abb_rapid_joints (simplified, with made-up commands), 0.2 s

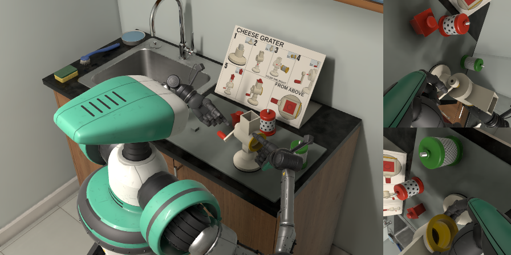R joints 44 31 -43 105 -102 62 -54, 489 56 137, 0 100 1, 34 1 -94, 67, tips 15 7 124, 23 89 125, 7 89 125, -10 43 56, -22 42 51. L joints 9 43 11 115 96 -80 95, 441 196 175, 1 -100 1, -54 0 84, 40, tips 15 -9 124, 15 -84 125, 6 -43 74, -10 -40 66, -22 -39 59. Torso joints 299. Base. Camera -317 -853 1201, 40 66 -63, 84 -54 -4
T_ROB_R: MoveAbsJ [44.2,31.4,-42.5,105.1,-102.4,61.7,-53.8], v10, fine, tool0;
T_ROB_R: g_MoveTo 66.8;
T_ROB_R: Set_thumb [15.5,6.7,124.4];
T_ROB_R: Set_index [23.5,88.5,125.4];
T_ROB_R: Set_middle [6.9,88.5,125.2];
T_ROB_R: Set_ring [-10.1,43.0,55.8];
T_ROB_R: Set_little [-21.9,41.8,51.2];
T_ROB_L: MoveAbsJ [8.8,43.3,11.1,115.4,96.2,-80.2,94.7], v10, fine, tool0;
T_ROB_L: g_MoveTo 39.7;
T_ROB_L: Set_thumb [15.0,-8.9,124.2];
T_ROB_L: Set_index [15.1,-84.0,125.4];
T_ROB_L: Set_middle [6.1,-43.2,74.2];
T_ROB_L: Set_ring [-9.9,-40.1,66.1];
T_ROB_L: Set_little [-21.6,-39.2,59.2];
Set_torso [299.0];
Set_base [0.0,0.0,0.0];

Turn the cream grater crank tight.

T_ROB_R: MoveAbsJ [44.3,31.3,-42.6,105.0,-102.5,61.8,-53.6], v10, fine, tool0;
T_ROB_R: g_MoveTo 52.2;
T_ROB_R: Set_thumb [17.1,30.7,122.4];
T_ROB_R: Set_index [22.9,76.1,125.2];
T_ROB_R: Set_middle [7.1,77.4,124.2];
T_ROB_R: Set_ring [-10.4,42.5,56.0];
T_ROB_R: Set_little [-21.4,41.3,51.6];
T_ROB_L: MoveAbsJ [7.2,45.9,12.2,117.4,98.8,-84.0,101.3], v150, fine, tool0;
T_ROB_L: Set_thumb [14.9,-9.0,124.2];
T_ROB_L: Set_index [15.1,-84.2,125.4];
T_ROB_L: Set_middle [6.1,-43.2,74.3];
T_ROB_L: Set_ring [-9.9,-40.1,65.3];
T_ROB_L: Set_little [-21.2,-39.2,58.8];
Set_base [-0.1,-0.1,0.0];
